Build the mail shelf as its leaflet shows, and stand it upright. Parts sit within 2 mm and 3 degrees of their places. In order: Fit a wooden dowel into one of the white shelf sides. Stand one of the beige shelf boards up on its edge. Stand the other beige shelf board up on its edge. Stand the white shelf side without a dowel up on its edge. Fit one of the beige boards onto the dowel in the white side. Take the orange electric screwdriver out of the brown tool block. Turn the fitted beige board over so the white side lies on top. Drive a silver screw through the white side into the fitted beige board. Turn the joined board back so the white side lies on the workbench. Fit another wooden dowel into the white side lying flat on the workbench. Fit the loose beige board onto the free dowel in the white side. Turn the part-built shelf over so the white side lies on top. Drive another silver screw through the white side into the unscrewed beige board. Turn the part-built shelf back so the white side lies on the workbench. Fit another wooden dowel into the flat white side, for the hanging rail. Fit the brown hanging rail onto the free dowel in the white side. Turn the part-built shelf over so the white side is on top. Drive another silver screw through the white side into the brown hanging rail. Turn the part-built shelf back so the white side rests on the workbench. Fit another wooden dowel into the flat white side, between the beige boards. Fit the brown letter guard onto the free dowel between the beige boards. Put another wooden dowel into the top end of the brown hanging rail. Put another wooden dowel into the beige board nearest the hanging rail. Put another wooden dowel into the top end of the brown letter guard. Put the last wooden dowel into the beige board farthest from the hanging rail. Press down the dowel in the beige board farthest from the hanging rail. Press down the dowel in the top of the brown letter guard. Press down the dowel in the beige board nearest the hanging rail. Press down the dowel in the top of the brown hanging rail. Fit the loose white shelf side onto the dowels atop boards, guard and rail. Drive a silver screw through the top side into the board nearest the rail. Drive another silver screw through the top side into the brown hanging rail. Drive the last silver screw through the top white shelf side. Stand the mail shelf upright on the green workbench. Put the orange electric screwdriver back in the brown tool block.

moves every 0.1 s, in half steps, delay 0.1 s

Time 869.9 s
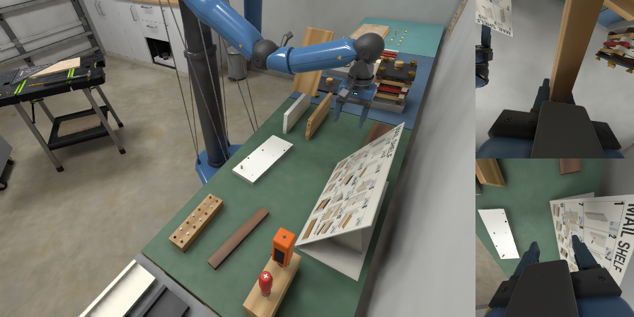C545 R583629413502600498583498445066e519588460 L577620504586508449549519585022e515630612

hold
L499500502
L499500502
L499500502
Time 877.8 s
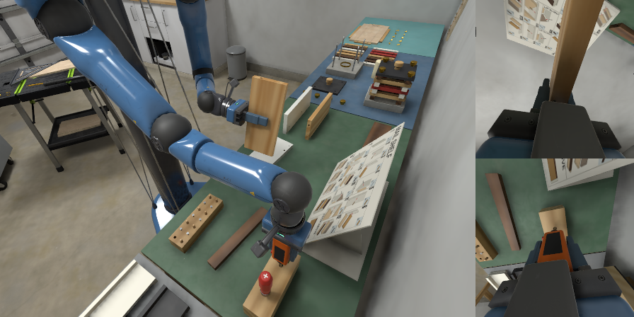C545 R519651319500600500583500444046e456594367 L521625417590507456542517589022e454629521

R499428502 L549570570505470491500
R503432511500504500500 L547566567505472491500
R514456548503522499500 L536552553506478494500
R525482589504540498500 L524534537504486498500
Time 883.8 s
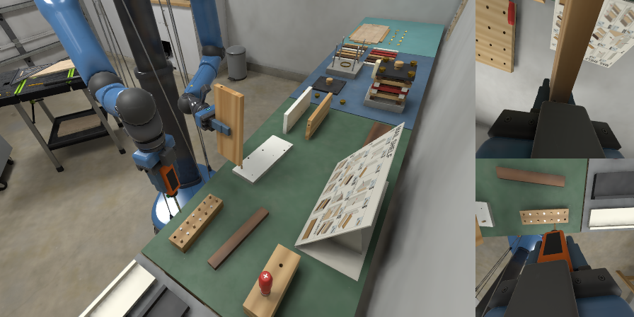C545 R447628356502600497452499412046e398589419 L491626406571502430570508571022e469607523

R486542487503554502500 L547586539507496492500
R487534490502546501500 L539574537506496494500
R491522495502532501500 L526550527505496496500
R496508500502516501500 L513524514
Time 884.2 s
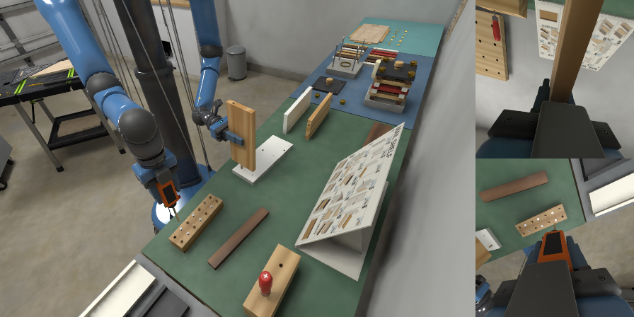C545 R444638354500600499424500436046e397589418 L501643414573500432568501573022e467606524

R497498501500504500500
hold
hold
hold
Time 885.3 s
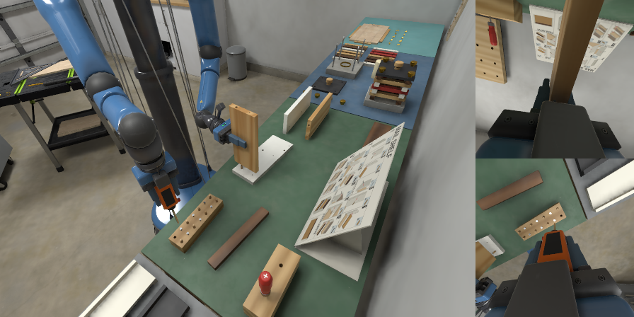C545 R444639353500600500419500441046e397588418 L502647415574500433567500574022e466607524

R499504502 L499502502
R500518500 L500512500
R501526498 L500516500
R501524498 L500516500
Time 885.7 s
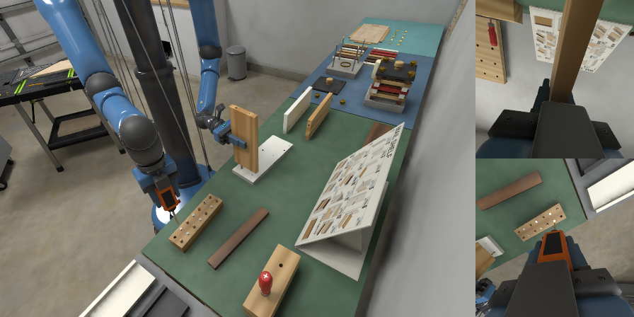C545 R443641353500600500419500441046e397588418 L502648415574500433567500574022e466607523

R500518500 L500514500
R499516502 L500512500
R499510502 L499510502
hold
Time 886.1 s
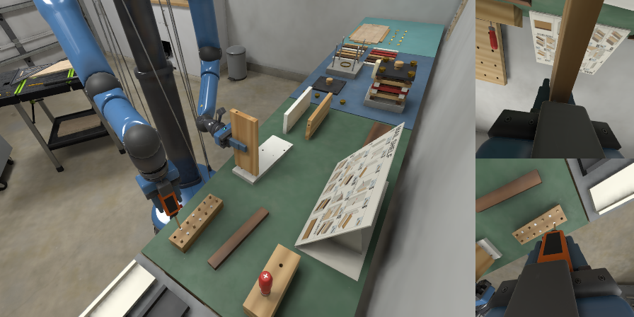C545 R444646353500600500419500441046e397588418 L502651415574500433567500574022e466607521

R499508502
hold
hold
hold
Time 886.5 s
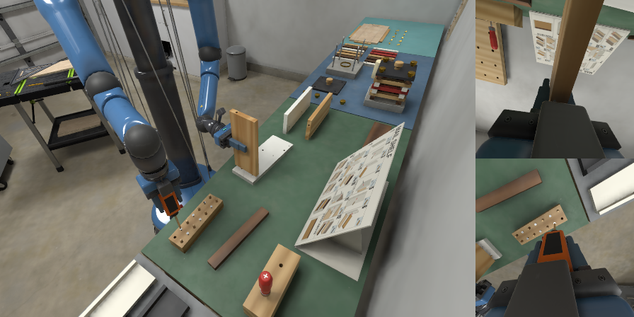C545 R444646353500600499419500441046e397588418 L502652415574500433567500574022e466607521

hold
hold
R498482499 L500514500
R498458499 L500522500
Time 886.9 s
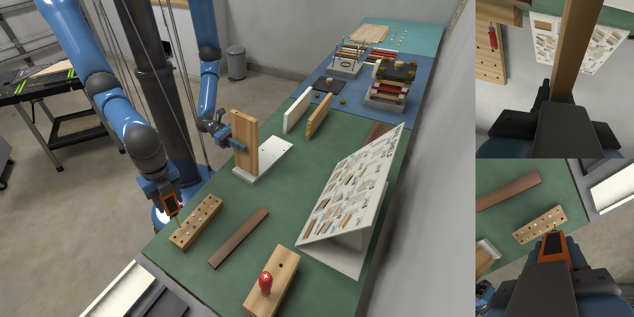C545 R444646353500600499419500441046e397588418 L502652415574500433567500574022e466607521

R501442498 L500526500
R504438498 L501530503
R515426483 L502534501
R526414467502500501500 L502536501
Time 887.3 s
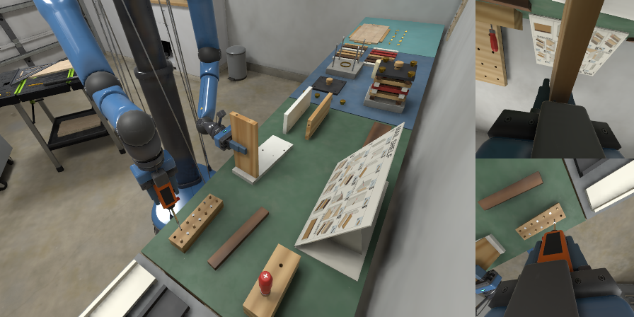C545 R443635353500600499419500441046e397588417 L502654415574500433567500574022e465608519

R536406454503500502500 L502532501
R542406448
R542402448
R537400452
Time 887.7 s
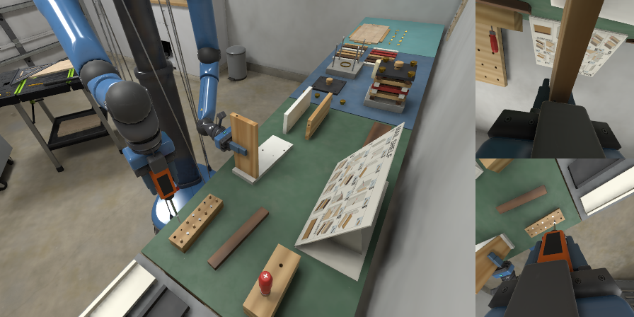C545 R450615345499600501419500441046e405574407 L502656415574500433567500574022e465608518

R534398457
R532396461
R531396463498500499500
R526402467
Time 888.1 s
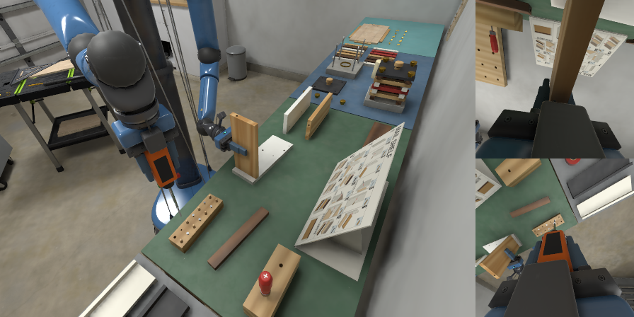C545 R457592336499600501419500441046e412554397 L502656415574500433567500574022e465608518

R520420474498498499500
R516444481497498498500
R510472487498500499500
hold
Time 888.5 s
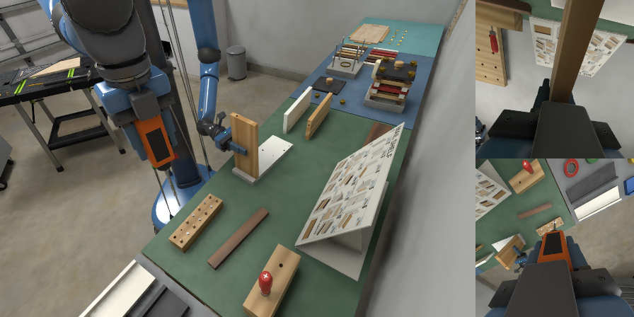C545 R461574332500600499420500440046e415538393 L502656415574500433567500574022e465608517

hold
hold
hold
hold
L499508502
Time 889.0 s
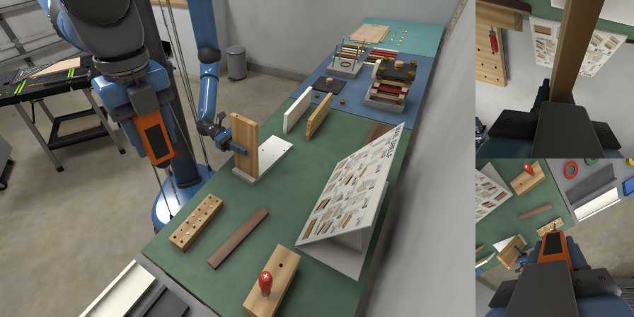C545 R461573331501600499420500441046e416537393 L502656415574500433567500574022e465608518

L499488502499500502500
L502456501493498508500
L503422499487496518500
L503402502478494529500
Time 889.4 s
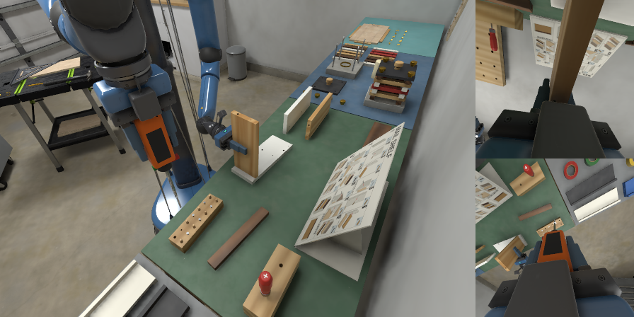C545 R462574330500600499419500441046e416537393 L503653415575502433567504575022e466608521

L506394501470492536500
L507406500470494536500
L507424495472494532500
L508438493474494529500
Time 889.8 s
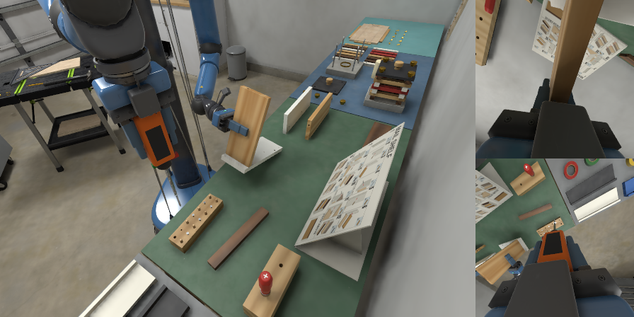C545 R461573331501600499420500441046e416537393 L504632415576510436557537573022e466605529

L507450495475494527500
L506456497474494529500
L505460499474494529500
L504468500474494529500
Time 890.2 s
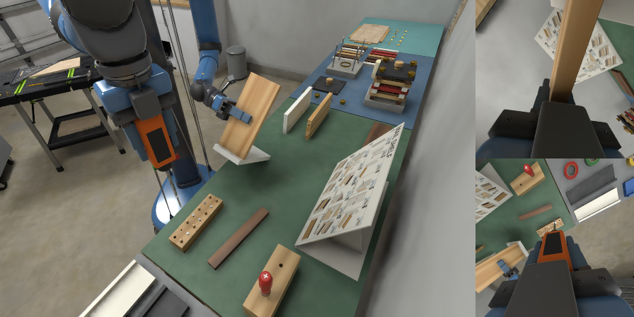C545 R462574330500600499420500441046e416537393 L506622413576515437543560567022e465605530

L503478499473494530500
L505490496473494530500
L506498494471494529500
L507506495466492534500
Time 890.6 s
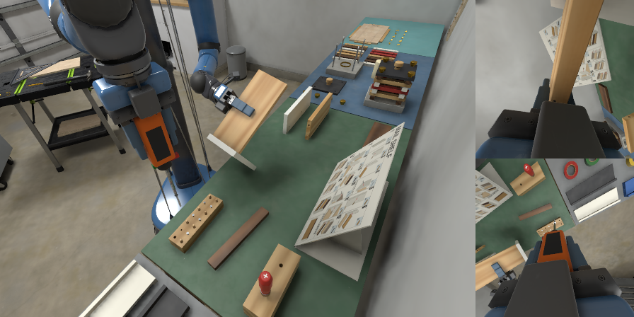C545 R462573331500600499420500441046e416537393 L507616413575521437521583552022e464605530

L507512495462492541500
L507512495459492543500
L506514497457492542500
L506520497455492541500
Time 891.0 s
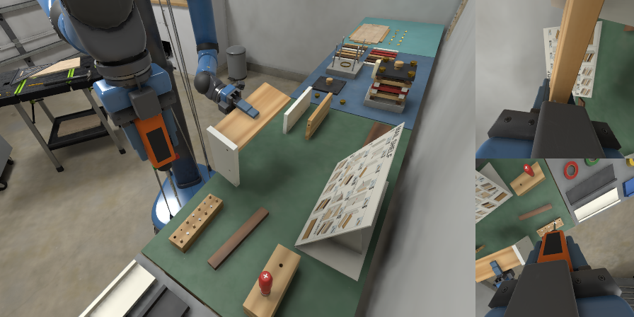C545 R462574330500600499420500441046e416537393 L509618411572524435496595530022e462605529

L507530495455492541500
L507540492453492540500
L507548492453490540500
L507550495453492540500
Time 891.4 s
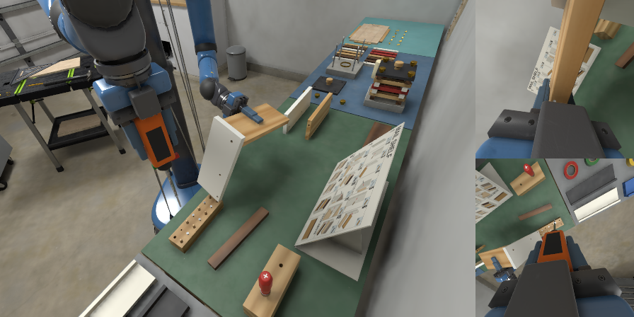C545 R462574330500600499420500441046e416537393 L511626409569522431462592491022e460605529

L509548496452492539500
L507548495450492538500
R501496505 L507546495450492538500
R521498519500496500500 L509544496451492536500
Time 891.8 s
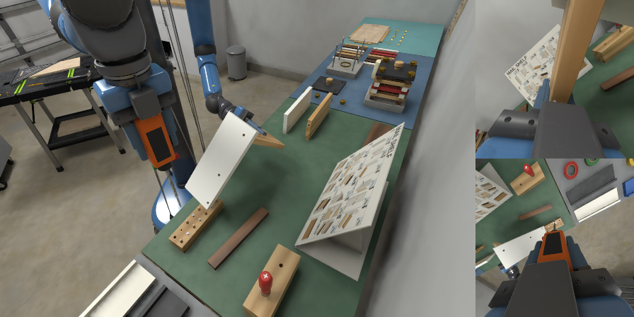C545 R462574330500600499420500441046e416537393 L513637407568516429440569458022e460606525

R545498538500490500500 L510542494450490534500
R568498558500486500500 L512542495449490535500
R584500574500482500500 L511540497448492534500
R586500583500480500500 L510538499455492529500
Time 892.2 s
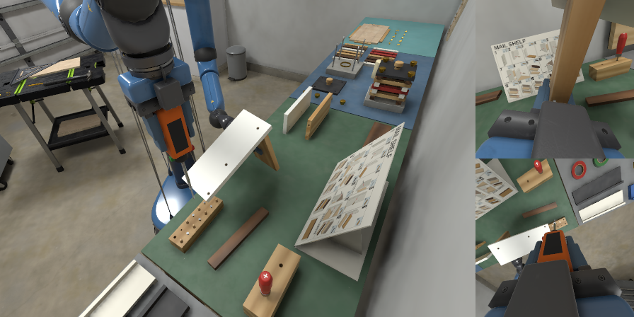C545 R469574336500600499423500437046e421537397 L515647406570508429432537437022e461608518

R582498585502478501500 L508534498464494523500
R577498587502478501500 L503532499478496515500
R573498589501480498500 L500530500490500508500
R571498592501480498500 L497518501496500502500
